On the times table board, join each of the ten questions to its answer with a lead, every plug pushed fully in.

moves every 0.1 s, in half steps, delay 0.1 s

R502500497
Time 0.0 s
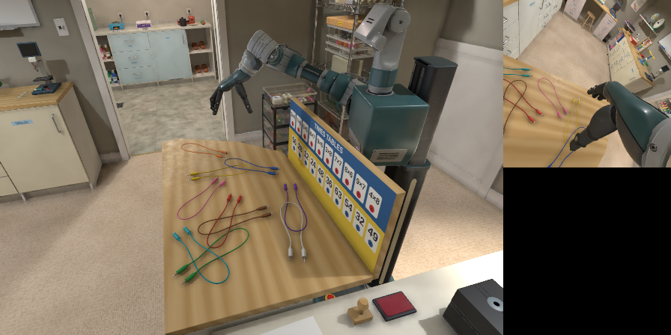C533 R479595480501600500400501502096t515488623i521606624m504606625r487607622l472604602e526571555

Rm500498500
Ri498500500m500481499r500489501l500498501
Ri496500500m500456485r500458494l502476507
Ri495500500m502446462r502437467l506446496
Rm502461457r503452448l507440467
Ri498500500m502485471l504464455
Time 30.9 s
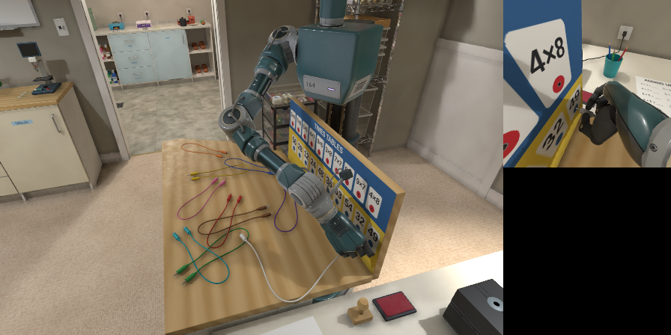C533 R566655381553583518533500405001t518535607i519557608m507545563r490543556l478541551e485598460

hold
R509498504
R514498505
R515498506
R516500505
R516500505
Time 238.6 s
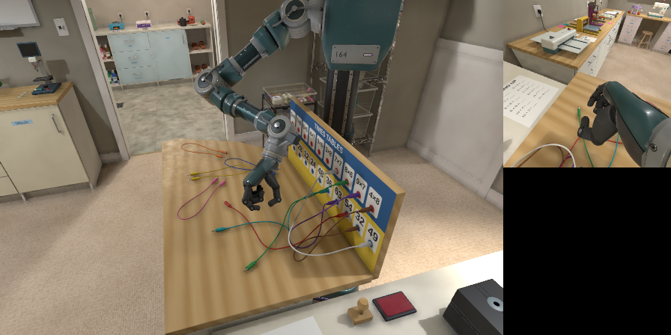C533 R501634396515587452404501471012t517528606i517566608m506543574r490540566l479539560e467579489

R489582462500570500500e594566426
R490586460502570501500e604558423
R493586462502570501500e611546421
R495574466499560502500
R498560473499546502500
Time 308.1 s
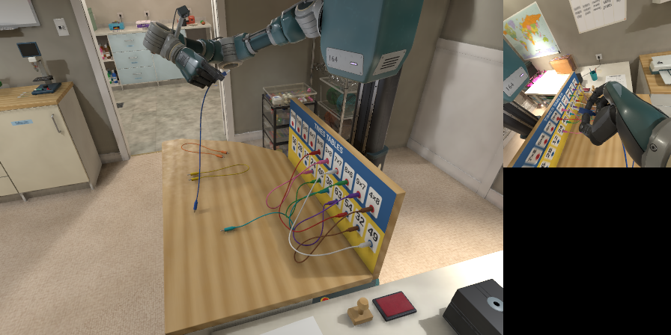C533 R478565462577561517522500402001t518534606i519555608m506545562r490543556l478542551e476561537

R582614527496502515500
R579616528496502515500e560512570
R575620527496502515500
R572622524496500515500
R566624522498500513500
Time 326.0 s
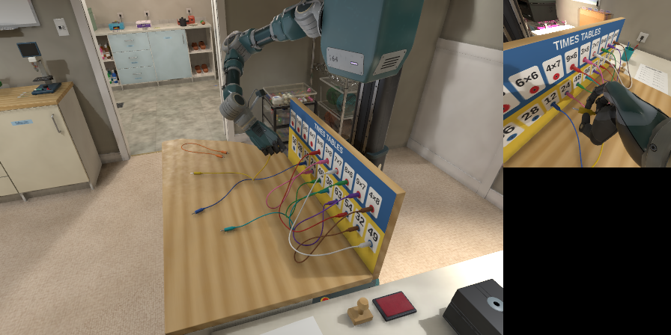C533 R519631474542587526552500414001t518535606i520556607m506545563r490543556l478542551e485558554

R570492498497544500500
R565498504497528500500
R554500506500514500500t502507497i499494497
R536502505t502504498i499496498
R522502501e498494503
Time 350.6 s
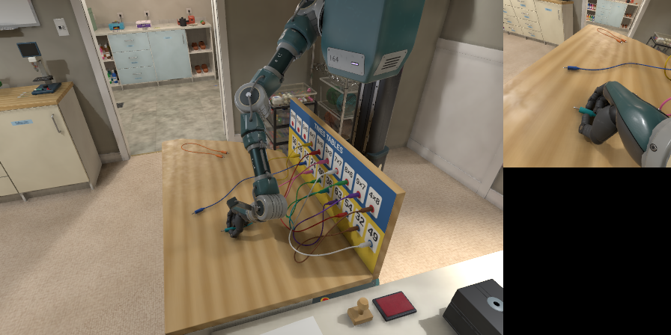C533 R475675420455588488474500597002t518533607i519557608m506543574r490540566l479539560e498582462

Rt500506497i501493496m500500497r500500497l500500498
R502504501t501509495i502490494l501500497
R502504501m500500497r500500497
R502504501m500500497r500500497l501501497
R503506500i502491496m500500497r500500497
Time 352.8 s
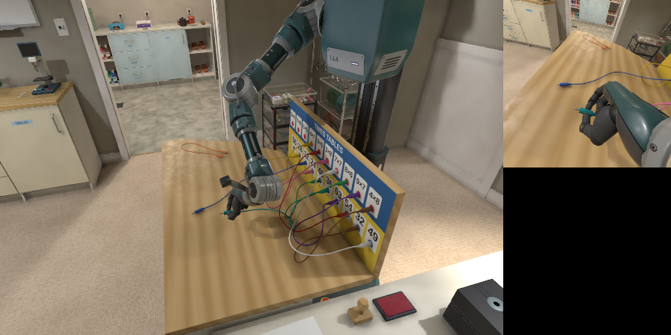C533 R475658425455589496493501600001t517535606i519556608m507545563r490543556l478541551e488576467

R501436548500564493500t501508496i502491495e455444516
R501436551499566494500t501509496e453440522
R501438551499566494500e455444533
R502440550498566493500t501509495e456442542
R505442549498566493500e457436543
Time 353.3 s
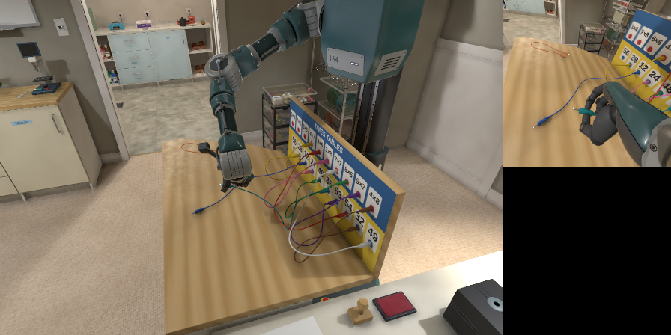C533 R475641438465592519548501588001t517535606i520556608m507545563r490543556l478541551e477563474

R510446550496568495500e460440555
R516452548498568496500e470464570
R519458547498566499500e477482580
R525466547498566499500e483490585
R529470545498566499500e488490589
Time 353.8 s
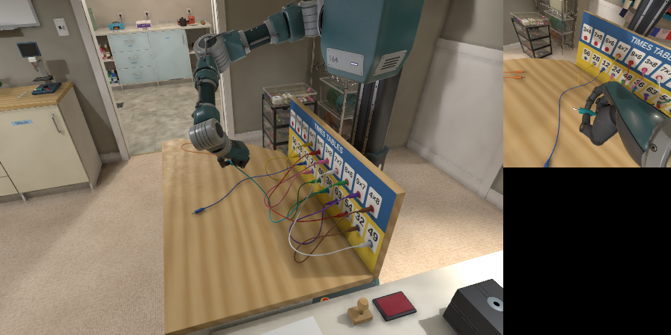C533 R478629451482593532588501547001t517535606i520556608m507545563r490543556l478541551e467551490

R535476544501566498500
R539482545503566500500
R543486543503566500500
R547490544503564500500
R553496543504564498500
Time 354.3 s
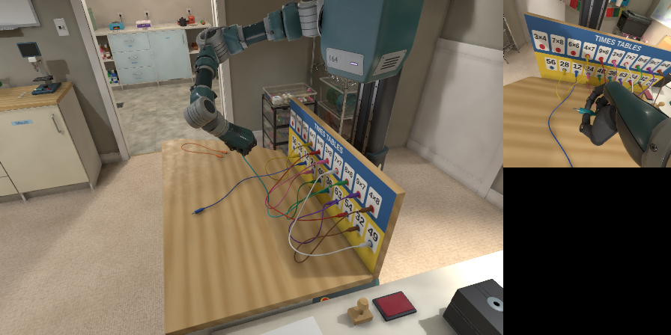C533 R488623463503593537599500490001t517535606i520556608m507545563r490543556l478541551e466549515

R556502542505564496500t501508496i500492495
R560506540505564496500t501507497i500493496
R563508540505564496500t501508496i500492496
R564510541505564496500t501505497i500495497
R564510541505564494500t501506497i501494497
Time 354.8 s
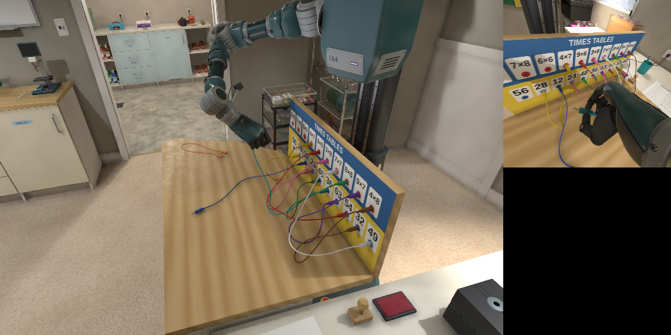C533 R503624474526590533578500437001t517535606i519556608m507545563r490543556l478541551e473549541

R564510541503564492500t501507497i501493496
R564510541502564494500t501508496i501492495
R568512539502558494500t501507497i501493496
R572512537502550494500t501508496i502492496
R571512529501532496500t501507497i502493497
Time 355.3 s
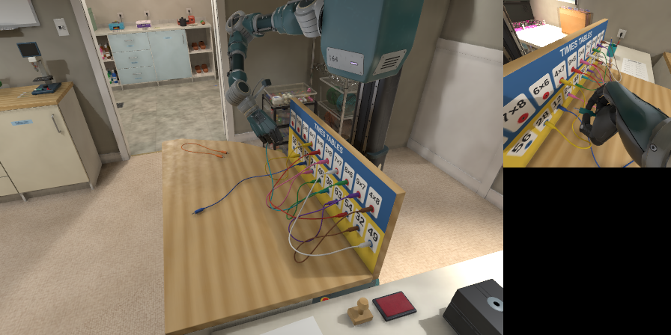C533 R520627484546588516533500406001t517535606i519556608m507545563r490543556l478541551e488543564

R564512521500518500500t501504498i501496498
R549510512
R532506507500502500500
R518504503t500504498m500500501r500500501
hold
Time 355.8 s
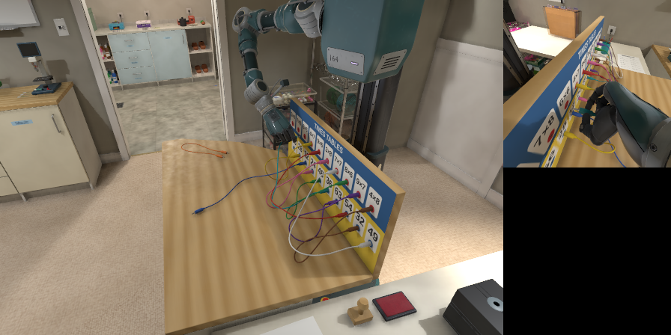C533 R533630489548587511522500402001t518534606i519556608m507545563r490543556l478541551e495540570

R504500498
hold
hold
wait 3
R508500499497510510500
R512500497495516519500
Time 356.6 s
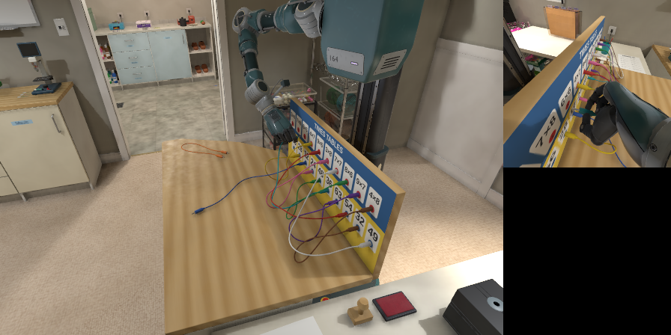C533 R533630489548587511522500402001t517535606i519556608m507545564r490543557l478541551e495541570

R517498498496514515500i501495497
R514498498
R511500498i500495497
R511500498
R513500500
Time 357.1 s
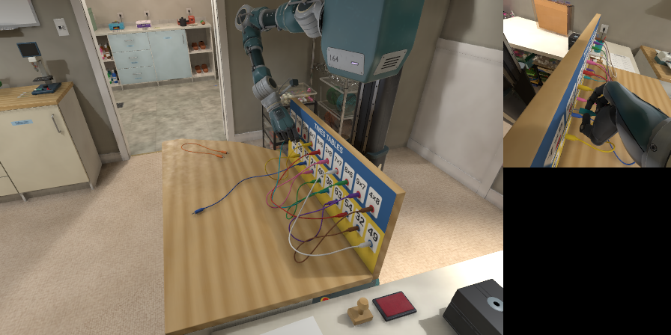C533 R535630488541591505514499401001t517534606i519556608m507545564r490543557l478541551e497538573

R514500501
R514500501
R513498500
R512500501t501505498i501494497
R510500500r500500499
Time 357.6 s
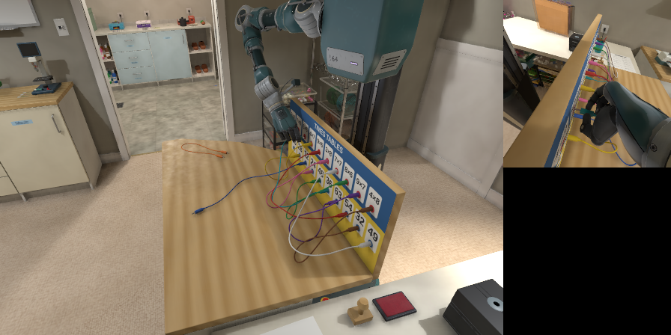C533 R537630489541591505514499401001t516535606i519556608m507545564r490543557l478541551e497538573

Rt502507497i502492496m500500499
Rt502508496i502491495
Rt502509495i502490494
R500500497
R492500497t502509496
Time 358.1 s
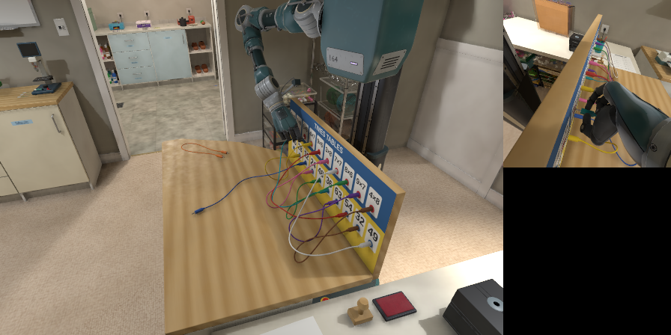C533 R537630489541591505514499401001t516535606i519556608m507545563r490543556l478541551e497538573

R486500495t502507497i501492495
R489500494t502504498i500494497
R494500495i499495497
R498500496t501504498
Rm500500501
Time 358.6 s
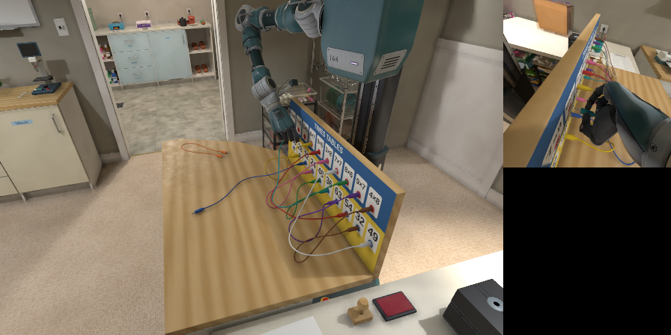C533 R534630488541591505514499401001t518535606i519556608m507545563r490543556l478541551e497538573

hold
hold
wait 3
R505500496
hold
hold
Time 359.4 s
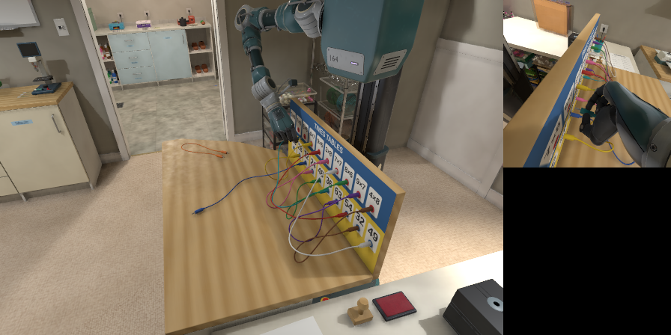C533 R534630488541591505514499401001t518535606i519556608m507545564r490543556l478541551e497538573

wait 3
R508498499499488502500
R513496500499480502500
R514498501500484500500
R514500501
R513500502
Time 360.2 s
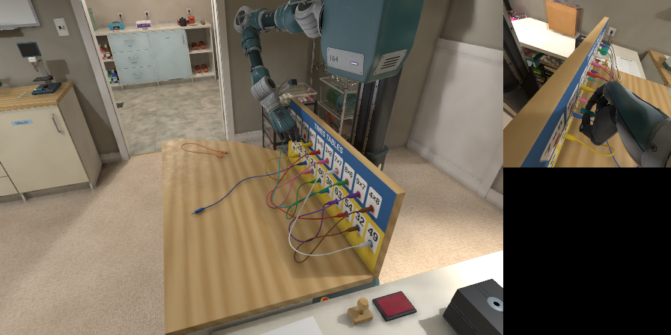C533 R536630488540591508523499403001t518535606i519556608m507545564r490543556l478541551e496540572

R514498501t499504498i501495497
R513498500
R510498500
R508498499
Rt501504498i501494496
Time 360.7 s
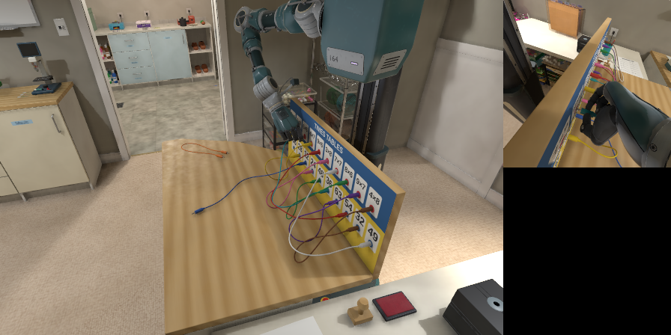C533 R538629489540591509524499403001t516535606i518556608m507545564r490543556l478541551e496540572

Rt501505498i501493496
Rt502506497i502492495m500500499
R507500500t502508496i502491494
R510500500i502490494
R513500502
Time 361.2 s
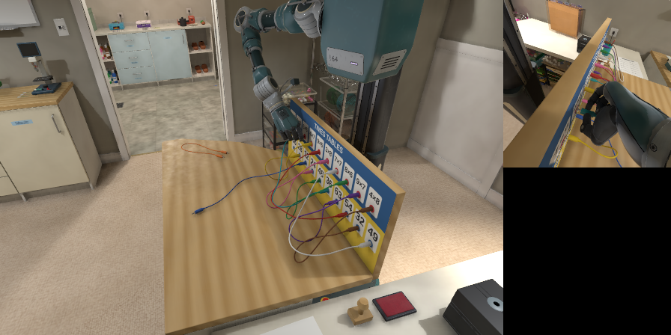C533 R538629489540591509523499403001t516535606i519556608m507545563r490543556l478541551e496540572

R516500502
R519500502
R514500501
R514500501
hold
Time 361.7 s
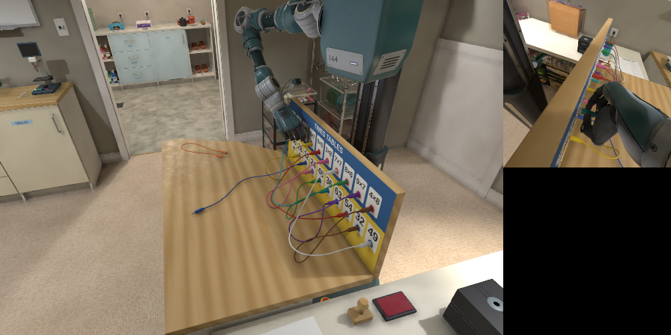C533 R539629489540591508523499403001t516535606i519556608m507545563r490543556l478541551e497540572

hold
hold
R516500502500506500500t503514493i503485490m500500501
R519500505500514500500t505520488i505480485
R525498507501518498500
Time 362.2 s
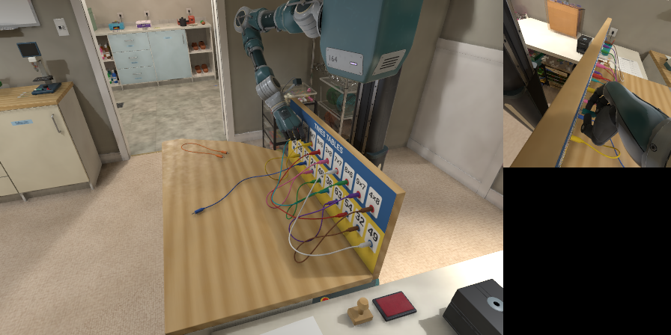C533 R540630490540591507521499402000t515535605i519556608m507545563r490543556l478541551e497539572

R528498506501518498500t506521487i505479484
R531498506501514498500t506521488m500500499
R530498507500510500500
R528496506501506498500
R526498505
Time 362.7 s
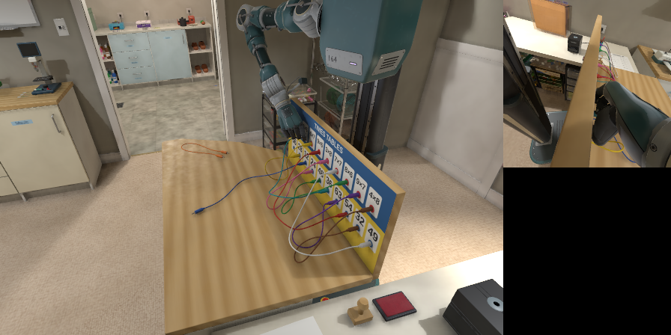C533 R542629491540592502509499400000t512537605i518557609m507545563r490543556l478541551e499537575

R513500500501496498500
R504500495500488500500
R499500494500490500500
hold
hold
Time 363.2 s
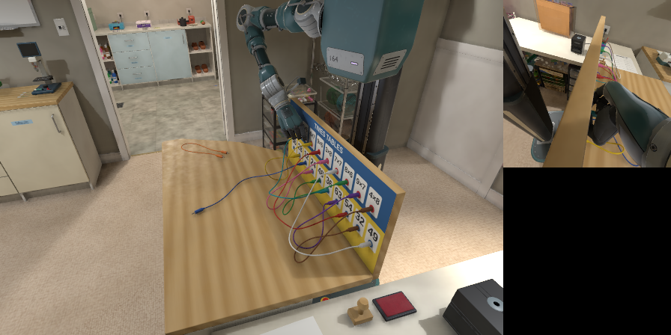C533 R542629491541591505513499401000t513536605i518556609m507545563r490543556l478541551e499538574

hold
Rt503511494i502488493
Rt499500500i500499500
R507498498t499499500i498501500
Rt499498499i496502499
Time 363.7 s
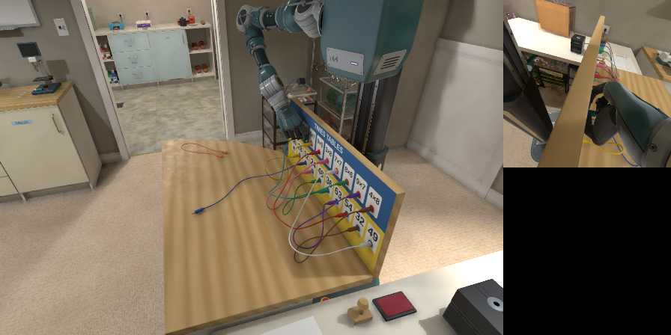C533 R542629490541591504513499401000t513535606i521556609m507545563r490543556l478541551e499538574

Rt500498500i499502499
Rt500497500i499503500
Rt501493501i498509500m500499504r500500503l500499501
Rt503495501i499507499m500499506r500499504l500498505
Rm499500506r500497504
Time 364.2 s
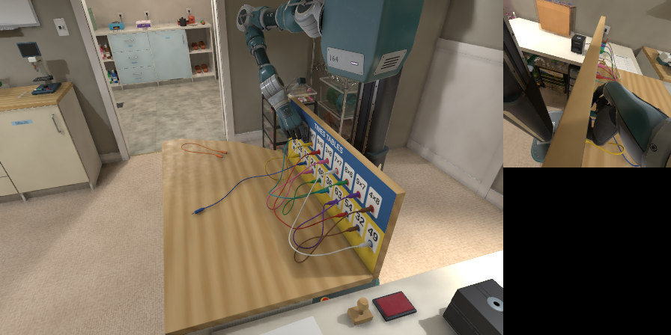C533 R542629490541591505513499401010t514529606i517564609m507544565r490542558l478541552e499538574

Rt503500500m499500506r500498505
R496494495m500500505r500499505l501500502
R483482492m500500504r500501503
R464468488t501500500r500500502l500500502
R448454483m500500501r500500502l500500502
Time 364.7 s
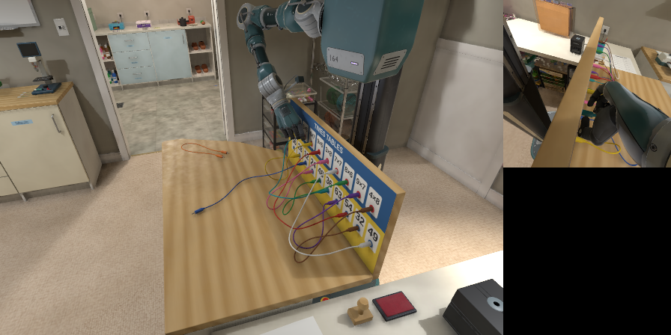C533 R539627490541591505513499401012t517528606i517566608m506544573r490540564l479539557e499537574

R431460488503500502500
R419482501507500508500
R404502515510502510500
R391506521510504510500
R385504523510506510500
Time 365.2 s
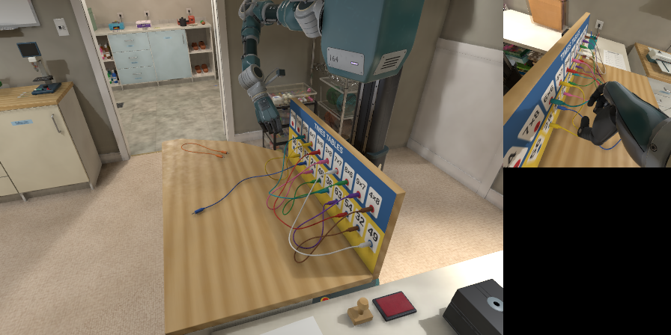C533 R518621490536593509512505401012t517528606i517566608m506544574r490540566l478539559e501532576

R383498522508506509500
R381496520506508505500
R380494519503510502500
R380496519499512502500
R380500522494516498500
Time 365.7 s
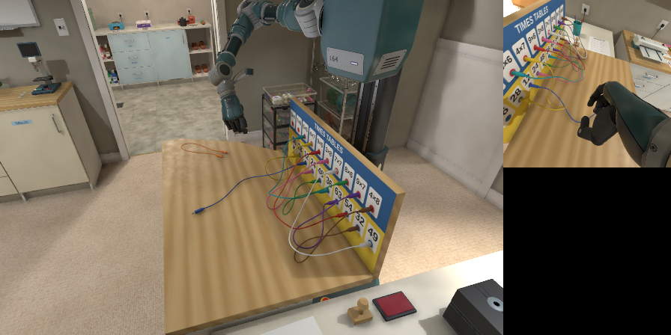C533 R486621496533594511504510401012t517528606i517566608m506544574r490540566l478539559e500531575

R386512531490522497500
R393526545486528495500
R410544562484534491500e484516488
R432560579486538489500e487518488
R459556574490532493500e492516491
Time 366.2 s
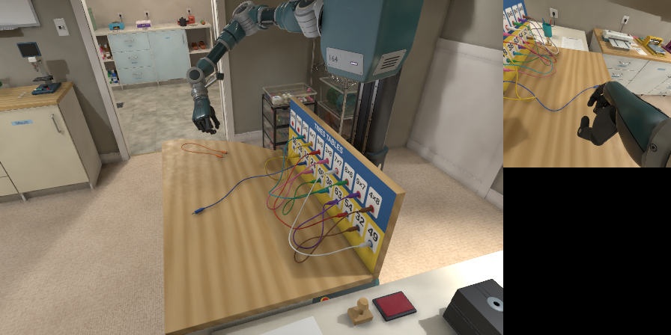C533 R458628507539592492481499402012t517528606i517566608m506544574r490540566l478539559e495535572

R486540555495522496500e494510495
R500526533497514498500
R502520527498510499500
R504520528500510497500
R504520528500510497500
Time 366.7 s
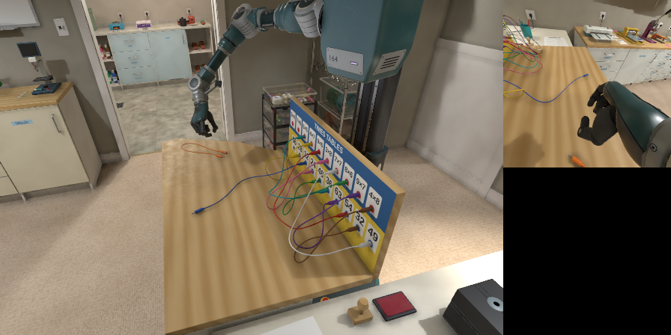C533 R454637519540590481465496406012t517528606i517566608m506544574r490540566l478539559e494538571

R502520527498510499500
R504522528498510499500
R510524533500512497500
R512524537500512497500
R514524538501512496500
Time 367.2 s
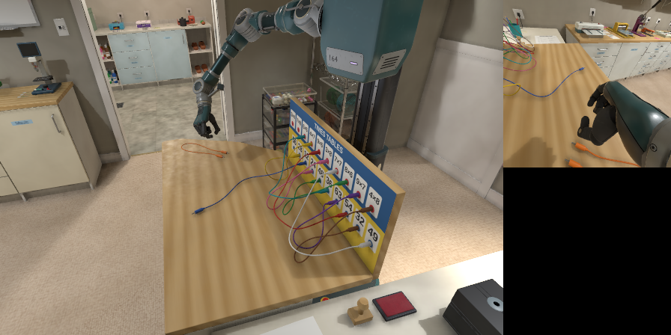C533 R455642527540588476456496410012t517528606i517566608m506544574r490540566l478539559e497542572

R514524538501512496500
R514526541500512497500
R523534555501516496500
R534544571504522495500
R533554563502518497500e545562507
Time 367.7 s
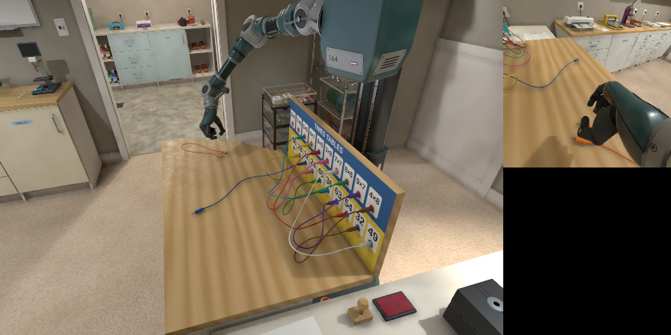C533 R458650539540587472445498417012t517528606i517566608m506544574r490540566l478539559e502548574

R519568535501510498500e538592486
R508570506e525600471
R502556494e513580467
R501532496e507550475
R502512497
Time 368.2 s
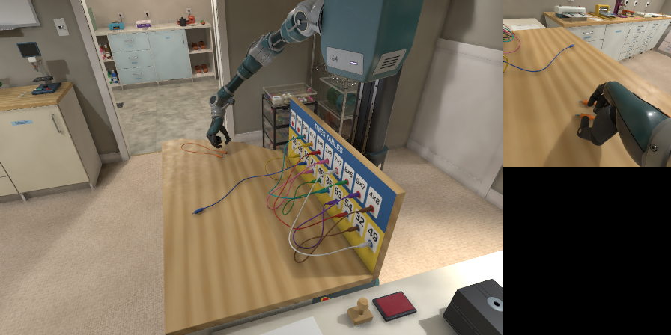C533 R462666546540586469439500421012t517528606i517566608m506544574r490540566l478539559e511567572

hold
hold
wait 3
R502496501
hold
hold
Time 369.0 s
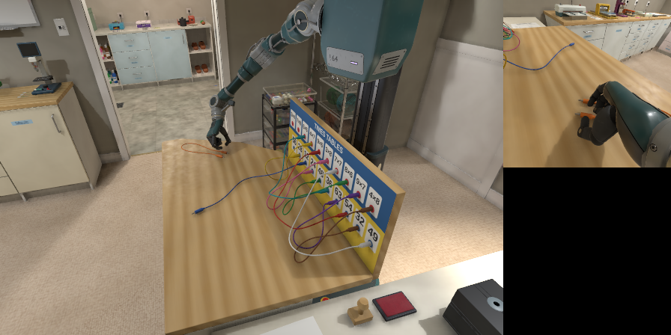C533 R462666546540587470439500421012t517528606i517566608m506544574r490540566l478539559e511569571

hold
R501504498500502500500
R499518502500508500500
R499526502500508500500
R500528500
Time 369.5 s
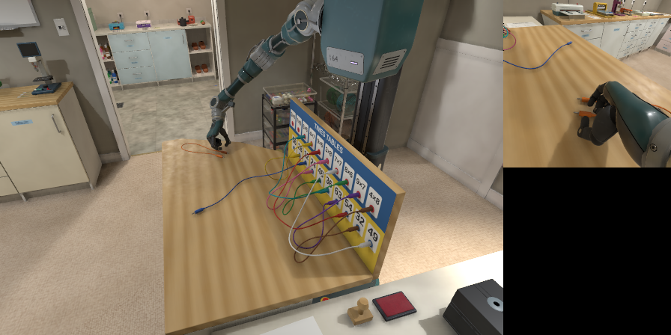C533 R461669546539587468437500423012t517528606i517566608m506544574r490540566l479539559e511571569

R502524497
R502520497
R504514498
R504512498
R504510498t500505500i501495500
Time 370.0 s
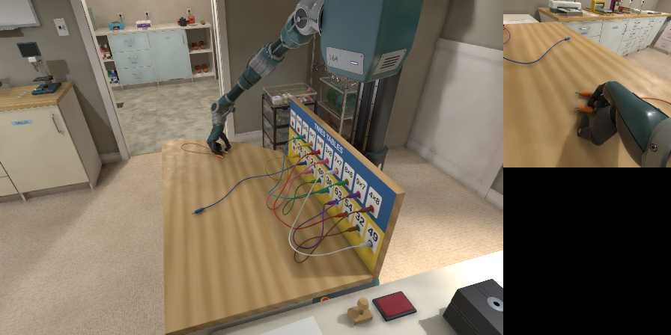C533 R461674546538587468436500423012t518528606i517566607m506544574r490540566l479539559e510577564

R504508498
R504504498
Ri500496501
Ri500496501l500500501
Rt498502501i500496501
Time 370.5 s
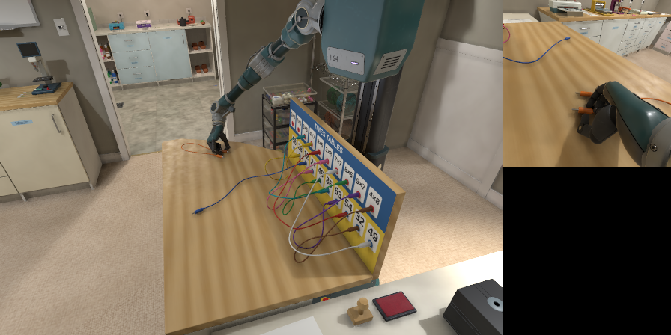C533 R460674546538587468436499423005t519533606i518561608m506544574r490540566l479539559e510578563

Rt499503500i500495500
Rt499499500i500499500
R508504499t499503498i500496498m500500499r500500499l500500499
Rt500507497i501493497m500500497r500500497l500500497
R506502499t500509496i502491496
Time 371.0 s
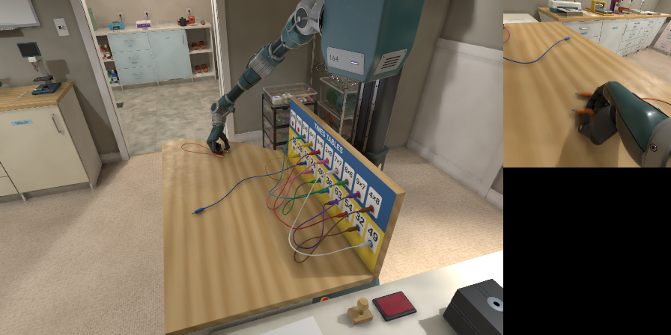C533 R460674546538587468436499423002t518534606i518558607m506544573r490540566l479539559e510578564

R506502499t500509496m500500497r500500497l501501497
Ri501492496m500500497r500500497
Rt500509496m500500497r500500497l501501498
R506504499m500500497r500500497l500500498
hold
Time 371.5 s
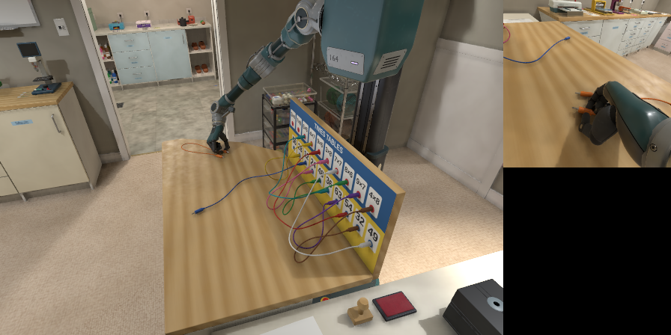C533 R460674546538587468436500423000t519535606i519556607m506544568r491540561l479541555e510577564

Rm500500497r500500497l500500498
hold
Rm500500497r499501498l500501498
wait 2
Rm500501499r500502499l500501499
R507502498t499508496i501493497m500501500r500501500l500500499
R507498498t499502499i500500499m500500505r500500502l500500501
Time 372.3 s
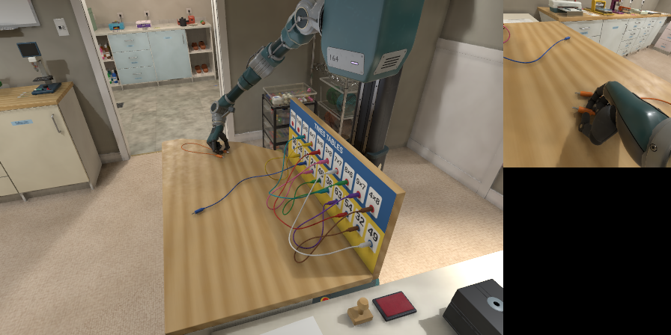C533 R460674546538587468436500423001t519535606i519556607m507544563r490542557l478542552e510578563

R508490499t498495502i499507501m500499506r500499507l501498505
R510476503t499493501i499509501m500498508r500499505l501498507e520490520
R510464507500502500500t499493501i499508501m500500504e527484528
R514460511i500504500m500500505r500500502l500499503e523478530
R513468510t500499500i500501500r500500502
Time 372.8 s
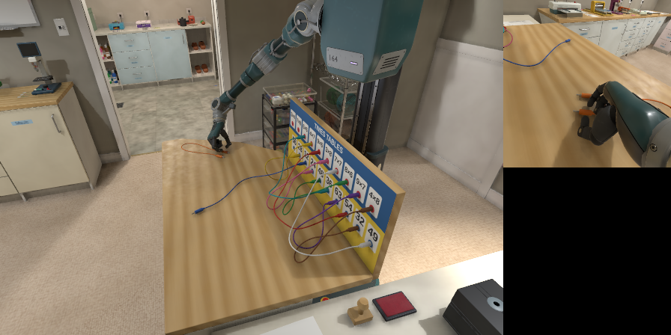C533 R462670547538587468436500423012t517528607i517566608m507543571r490541563l479540558e514575568

R506482505r500500502
R503494500r500500502
hold
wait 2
R502500497
R497504490500496500500
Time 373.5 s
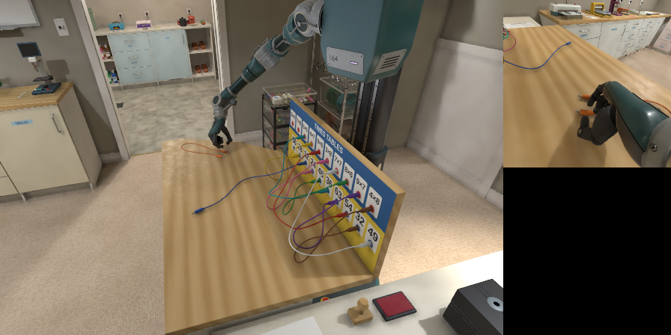C533 R463667549538587468436500423012t517527607i518567608m507543574r490540566l479539559e516571572

R494510485500494500500
R492516487
R497522490500498500500
R501522496
R502520497
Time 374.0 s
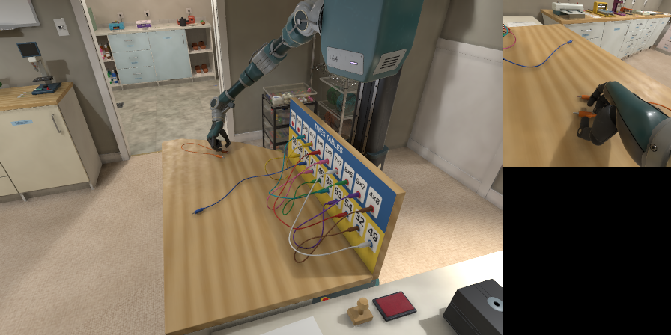C533 R461670547539586469438500422012t517527607i518567608m507543574r490540566l479539559e513576567

R503514500
R502510497t500503500i500497500
R504504498t500505500i500495500
Ri500495500
Ri501495500
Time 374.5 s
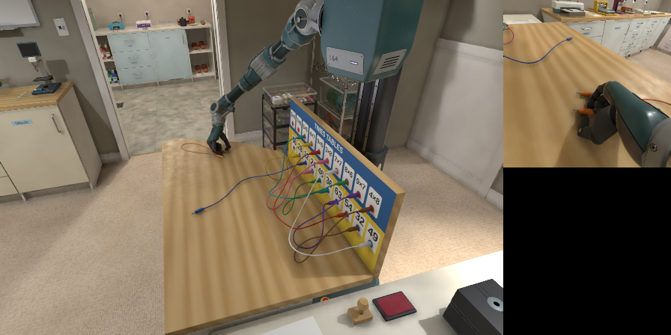C533 R461674546539586469438500422009t518530607i518564608m507543574r490540566l479539559e512579563

Ri501495500
Rt500502500i501495500
Rt499503500i500495500
R504500498t499500500i500499500
R504502498t500504498i501496498m500500499r500500499
